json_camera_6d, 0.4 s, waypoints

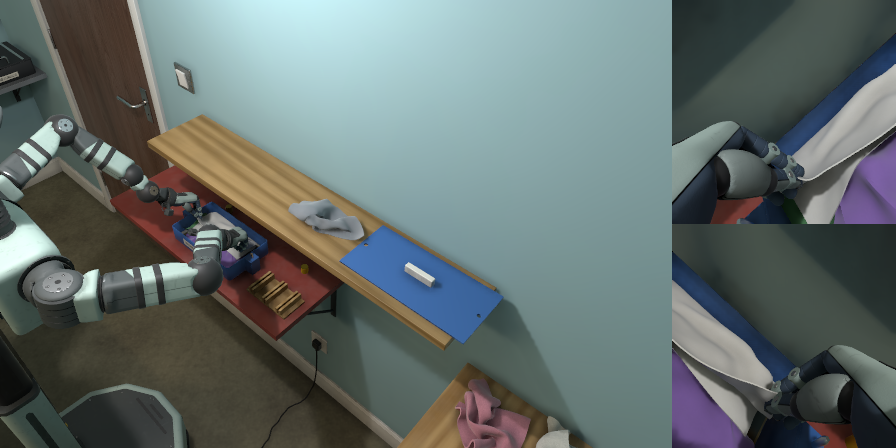R -321 71 1722, -7 54 84, 63 -63 45, 0, tips 13 39 105, 18 43 106, 3 39 105, -11 38 102. L -469 -27 1818, 24 72 65, -69 60 -41, 0, tips 12 -40 104, 19 -45 106, 4 -35 104, -10 -38 102. Base. Camera 2116, 1 -73 -69
{"right": {"position": [-0.321, 0.071, 1.722], "rotation": [-0.770, -0.562, 0.301, 0.634, -0.627, 0.453], "gripper": 0.000, "thumb": [0.013, 0.039, 0.105], "index": [0.018, 0.043, 0.106], "middle": [0.003, 0.039, 0.105], "ring": [-0.011, 0.038, 0.102]}, "left": {"position": [-0.469, -0.027, 1.818], "rotation": [0.686, 0.344, -0.641, -0.687, 0.597, -0.414], "gripper": 0.000, "thumb": [0.012, -0.040, 0.104], "index": [0.019, -0.045, 0.106], "middle": [0.004, -0.035, 0.104], "ring": [-0.010, -0.038, 0.102]}, "base": [0.000, 0.000, 0.000]}

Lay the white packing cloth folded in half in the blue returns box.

{"right": {"position": [-0.321, 0.071, 1.723], "rotation": [-0.769, -0.563, 0.304, 0.637, -0.628, 0.447], "gripper": 0.000, "thumb": [0.018, 0.073, 0.085], "index": [0.015, 0.020, 0.093], "middle": [0.004, 0.030, 0.099], "ring": [-0.011, 0.039, 0.102]}, "left": {"position": [-0.469, -0.026, 1.819], "rotation": [0.685, 0.342, -0.643, -0.686, 0.600, -0.412], "gripper": 0.000, "thumb": [0.017, -0.074, 0.084], "index": [0.015, -0.021, 0.094], "middle": [0.005, -0.029, 0.100], "ring": [-0.010, -0.039, 0.102]}, "base": [0.000, 0.000, 0.000]}
